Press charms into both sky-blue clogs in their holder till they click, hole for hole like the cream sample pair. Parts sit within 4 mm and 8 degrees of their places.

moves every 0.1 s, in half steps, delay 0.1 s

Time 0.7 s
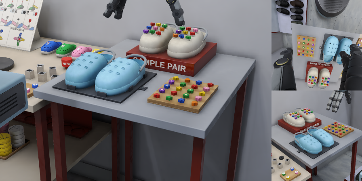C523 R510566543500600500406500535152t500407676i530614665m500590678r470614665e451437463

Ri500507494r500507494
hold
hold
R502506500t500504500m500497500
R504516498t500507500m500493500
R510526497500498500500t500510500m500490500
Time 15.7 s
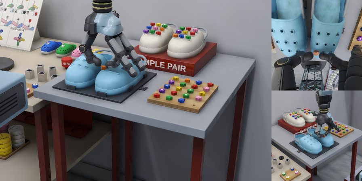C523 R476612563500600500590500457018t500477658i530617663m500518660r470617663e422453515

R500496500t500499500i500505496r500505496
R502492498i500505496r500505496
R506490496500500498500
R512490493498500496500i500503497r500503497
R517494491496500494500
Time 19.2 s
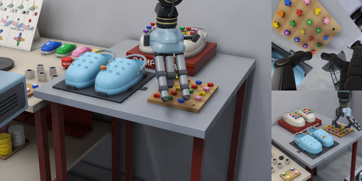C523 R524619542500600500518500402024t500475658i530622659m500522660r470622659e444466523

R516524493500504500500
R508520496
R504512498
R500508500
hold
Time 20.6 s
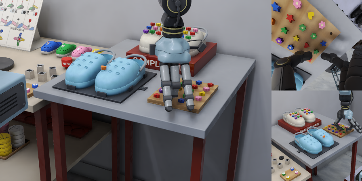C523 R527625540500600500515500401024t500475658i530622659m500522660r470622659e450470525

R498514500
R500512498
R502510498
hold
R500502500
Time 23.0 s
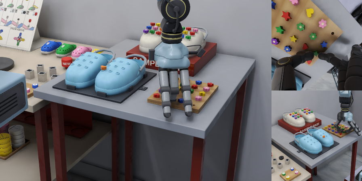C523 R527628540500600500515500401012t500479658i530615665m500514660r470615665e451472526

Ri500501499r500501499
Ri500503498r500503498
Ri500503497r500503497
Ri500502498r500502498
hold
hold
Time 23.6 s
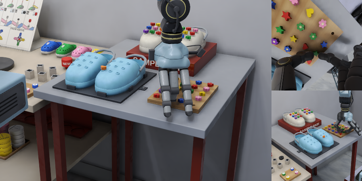C523 R527628540500600500515500401012t500479658i530619662m500514660r470619662e451472526

hold
R500498500
R500494500e492500504
R500486500
R498480502
R492472506500498500500
R479466509500494500500
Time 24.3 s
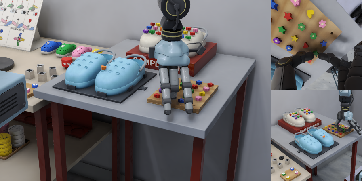C523 R527626540500600500515500401012t500479658i530619661m500514660r470619661e450471526

R457460517500482500500
R436454526500470500500
R414452537500456500500
R403450542500448500500
R405456542498446500500
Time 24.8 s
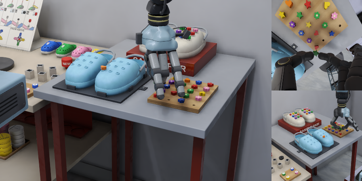C523 R515616546500600501534500406012t500479658i530619661m500514660r470619661e439462521

R414462539498450500500
R426472534500460502500
R438478526500472502500
R453488519500482502500
R463496518500488500500
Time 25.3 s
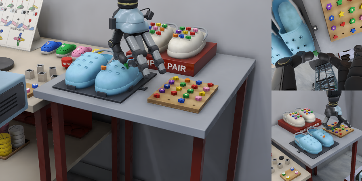C523 R494607554500600500567500426012t500479658i530619661m500514660r470619661e426453514

R473504512500492500500
R484508507
R492508504
R498508502
R500504500
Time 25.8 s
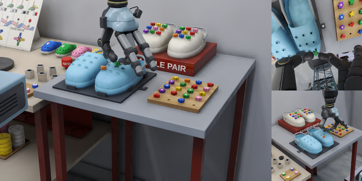C523 R488607557501600500572500430012t500479658i530619661m500514660r470619661e423452514

hold
hold
hold
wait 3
R500506498
R498510498500502500500
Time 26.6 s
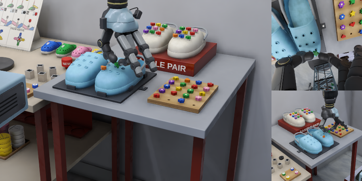C523 R488608558500600500571500430012t500479658i530619661m500514660r470619661e423452514

R498514498
R500512500
R500510500
R500508500
R500508500
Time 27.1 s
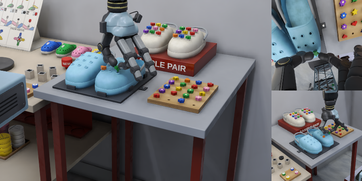C523 R488611557500600500571500429012t500479658i530619661m500514660r470619661e424454516

R500510500
R502510500
R502508498
hold
Ri500503497r500503497
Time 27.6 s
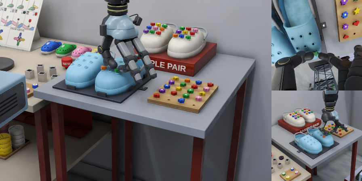C523 R488613557500600500571500429012t500479658i530619661m500514660r470619661e425455517

Rt500502499
Ri500503497r500503497
Ri500501499r500501499
Rt500501499m500498499
R500500500t500501500i500499501m500501500r500499501
Rt500499500
R500498500
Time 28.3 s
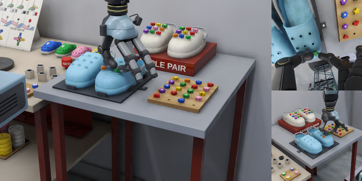C523 R488613557500600500571500429012t500479658i530622659m500514660r470622659e425455517

Rt500498500m500502500
Rt500497500m500504500
Rt500495500i500502499m500507500r500502499
R500498500t500497500i500503498r500503498
R500496500t500499500
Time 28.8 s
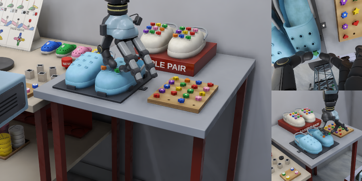C523 R488613557500600500571500429019t500476658i530622659m500519660r470622659e425455517

R500494500i500501499r500501499
R502492498
R506490494496500498500
R513492489494500496500
R515496487494500494500
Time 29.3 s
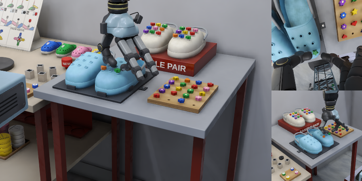C523 R489611557501600500571499429024t500475658i530624657m500522660r470624657e424454516

R515502487494500494500
R511504491
R504510494496500498500
R502512496
R500514498
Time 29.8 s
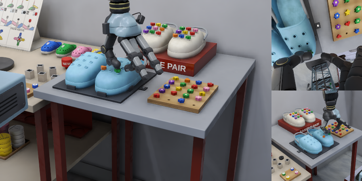C523 R491611554505600496571494429024t500475658i530624657m500522660r470624657e423455518

R500516500
R500518500
R502518498t500498503
R502518498t500497504
Rt500496506
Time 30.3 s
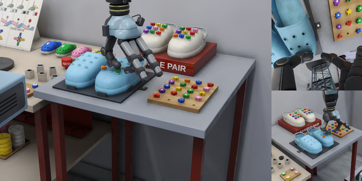C523 R491613554504600496571494430021t500478654i530624657m500522660r470624657e423456519

hold
Rt500495507
Rt500494508
hold
R502520498t500493509
R500522498
R500524498t500492509
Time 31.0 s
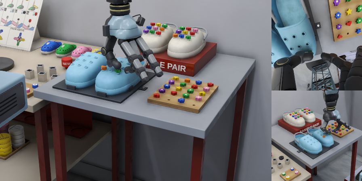C523 R491613554504600496571495430021t500477655i530624657m500522660r470624657e424456518

R502526498t500492509
Rt500491509
Rt500490510
hold
Rt500489510
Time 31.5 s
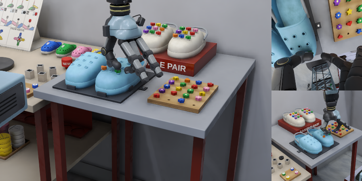C523 R491613554504600497571495430021t500478656i530624657m500522660r470624657e424456518

Rt500489511
R500516498t500488511
R500498498
R508486496t500488510
R518482493496496498500t500489507
R543488485498490498500t500493503
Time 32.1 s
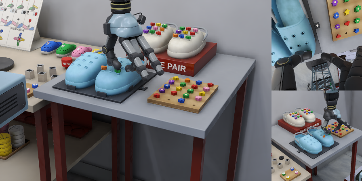C523 R492611553504600496571495429026t500472663i530624657m500522660r470624657e423455517

R570500472500480500500t500499499
R588514465502472502500t500507493e572512496
R594524463504466504500t500508493e584518497
R594528463504464504500t500507494
R592530463504462504500
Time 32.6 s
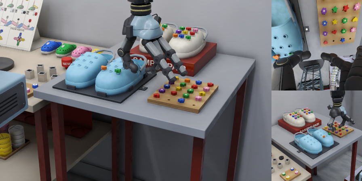C523 R509612547503600497583496444028t500471661i530624657m500522660r470624657e436456516

R590532463502464504500
R580530469502470502500
R566528474502478502500
R549524481502486500500
R537522484502492500500
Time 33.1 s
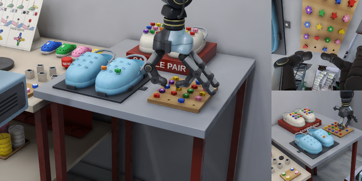C523 R530619539500600500595500469024t500475658i530624657m500522660r470625657e458463512

R527518492
R516516493500498500500
R506512496
R502508500
R500504500
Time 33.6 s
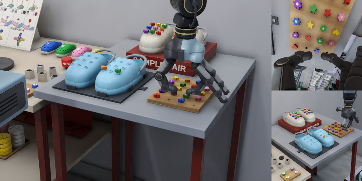C523 R536624537499600500596501474024t500475658i530624657m500522660r470625657e464467512

R500502500
hold
hold
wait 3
R500506498
R500510498
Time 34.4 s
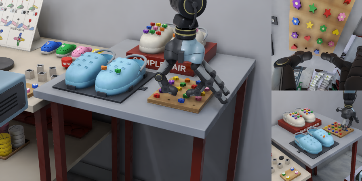C523 R536624537500600500596500473024t500475658i530624657m500522660r470625657e465467512

R500516498
R500514500
R500514500
R500510500
hold
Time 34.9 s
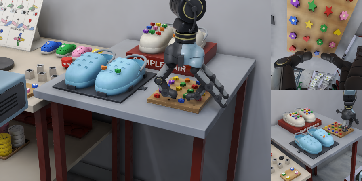C523 R536627536500600500596500473024t500475658i530624657m500522660r470625657e466469513

R500502500
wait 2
Rt500502500m500496500
Rt500503500m500495500
Rt500504500m500495500
Rt500504499m500495500
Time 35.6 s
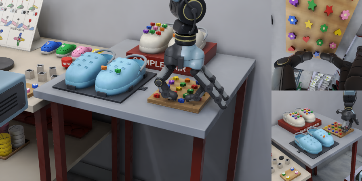C523 R536628536500600500596500473020t500476658i530624657m500519660r470625657e467469513

Rt500504499m500495500
Rt500504500m500495500
Rt500499500m500499500
Rt500501499i500498502m500497498r500498502
Rt500501498i500493506m500496497r500493506
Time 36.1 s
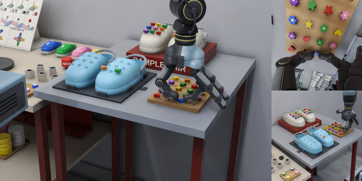C523 R536628536500600500596500473012t500479659i530624657m500515661r470625657e466469513

Rt500503498i500493506m500495498r500493506
Ri500492506r500492506
Rt500503499i500492506r500492506
Ri500492505r500492505
Ri500493505m500496498r500493505
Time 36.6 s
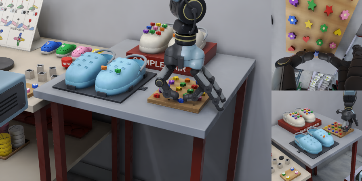C523 R536628536500600500596500473012t500479658i530615665m500514660r470615665e467469513

Ri500494504r500494504
Ri500503498r500503498
Ri500503498r500503498
hold
Ri500503498r500503498
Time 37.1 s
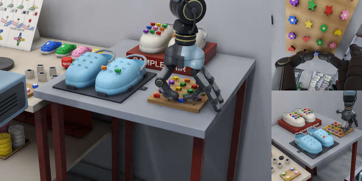C523 R536628536500600500596500473012t500479658i530611668m500514660r470611668e467469513

Ri500503498r500503498
Ri500503498r500503498
Ri500503498r500503498
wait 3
R500498500
R500494500
R500488500
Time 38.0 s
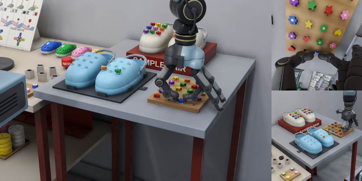C523 R536628536500600500596500473012t500479658i530616665m500514660r470616664e467469513

R498482500
R486476505500504498500
R467472514500510500500
R444466525500524500500
R428462534500538500500
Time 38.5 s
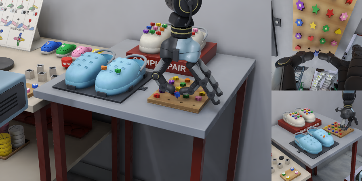C523 R532622538500600500595500469012t500479658i530616664m500514660r470616664e462466512

R414460539500552500500
R407458541500560500500
R407460541500564502500
R409460541500566502500
R411462541500566500500
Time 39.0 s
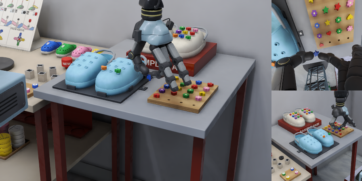C523 R510612548500600501569500428012t500479658i530616664m500514660r470616664e441458516

R409466541498564500500
R411470541500560502500
R420478537500550502500
R434484530500538500500
R449496523500524500500
